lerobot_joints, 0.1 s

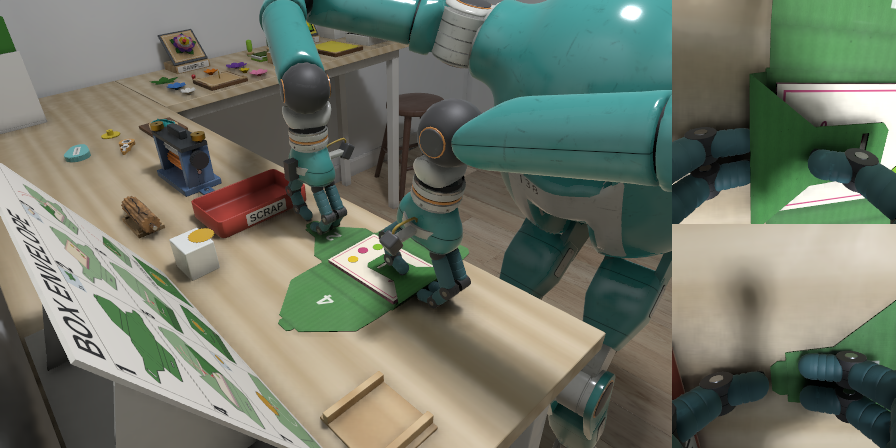R joints 124 84 -101 123 94 -73 -26, 444 -255 2, 1 -5 -100, 1 100 -5, 18, tips 0 -18 130, 12 17 130, -12 17 131. L joints 123 46 -88 108 -85 66 -3, 449 -24 8, 1 -20 -98, 0 -98 20, 32, tips 0 24 128, 12 -26 131, -12 -26 131. Torso joints 350. Base. Camera 844 329 436, -52 -68 -53, -77 64 -7
{"right_j1.pos": 124.1, "right_j2.pos": 83.9, "right_j3.pos": -100.7, "right_j4.pos": 123.0, "right_j5.pos": 94.0, "right_j6.pos": -73.0, "right_j7.pos": -26.2, "right_grip.pos": 15, "right_thumb_x.pos": 0.0, "right_thumb_y.pos": -18.3, "right_thumb_z.pos": 129.6, "right_index_x.pos": 11.5, "right_index_y.pos": 17.1, "right_index_z.pos": 130.5, "right_middle_x.pos": -11.5, "right_middle_y.pos": 17.4, "right_middle_z.pos": 130.7, "left_j1.pos": 122.7, "left_j2.pos": 46.5, "left_j3.pos": -88.1, "left_j4.pos": 108.4, "left_j5.pos": -84.7, "left_j6.pos": 66.1, "left_j7.pos": -2.6, "left_grip.pos": 26, "left_thumb_x.pos": 0.0, "left_thumb_y.pos": 23.6, "left_thumb_z.pos": 127.6, "left_index_x.pos": 11.5, "left_index_y.pos": -25.8, "left_index_z.pos": 131.1, "left_middle_x.pos": -11.5, "left_middle_y.pos": -25.5, "left_middle_z.pos": 131.3, "t1.pos": 350.4, "forward.pos": 0.0, "left.pos": 0.0, "turn_left.pos": 0.0}

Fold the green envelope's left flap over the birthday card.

{"right_j1.pos": 123.9, "right_j2.pos": 83.9, "right_j3.pos": -100.7, "right_j4.pos": 122.6, "right_j5.pos": 94.4, "right_j6.pos": -72.8, "right_j7.pos": -26.7, "right_grip.pos": 16, "right_thumb_x.pos": 0.0, "right_thumb_y.pos": -18.2, "right_thumb_z.pos": 129.6, "right_index_x.pos": 11.5, "right_index_y.pos": 18.7, "right_index_z.pos": 131.7, "right_middle_x.pos": -11.5, "right_middle_y.pos": 18.1, "right_middle_z.pos": 131.4, "left_j1.pos": 122.4, "left_j2.pos": 46.0, "left_j3.pos": -88.4, "left_j4.pos": 108.0, "left_j5.pos": -84.9, "left_j6.pos": 66.0, "left_j7.pos": -2.6, "left_grip.pos": 27, "left_thumb_x.pos": 0.0, "left_thumb_y.pos": 28.7, "left_thumb_z.pos": 132.6, "left_index_x.pos": 11.5, "left_index_y.pos": -22.8, "left_index_z.pos": 130.1, "left_middle_x.pos": -11.5, "left_middle_y.pos": -24.1, "left_middle_z.pos": 130.6, "t1.pos": 350.1, "forward.pos": 0.0, "left.pos": 0.0, "turn_left.pos": 0.0}
